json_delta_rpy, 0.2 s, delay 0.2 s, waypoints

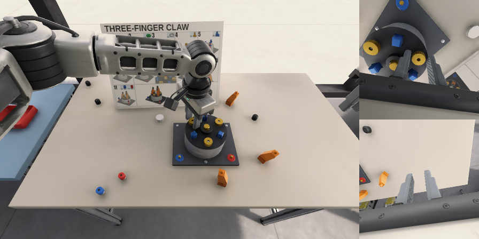R 399 -437 192, -1 0 -100, 1 -100 0, 22. L 429 -41 94, 0 0 -100, 86 50 0, 32. Base. Head 0 52. Camera 115 0 495, 62 0 -78, 0 -100 0

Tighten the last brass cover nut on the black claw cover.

{"right": {"position": {"x": 0.4, "y": 0.1, "z": -0.3}, "rotation": {"roll": -0.1, "pitch": -0.4, "yaw": 0.6}}, "left": {"rotation": {"roll": -0.1, "pitch": 0.0, "yaw": 39.1}}, "head": {"pan": 0.5, "tilt": -0.3}}
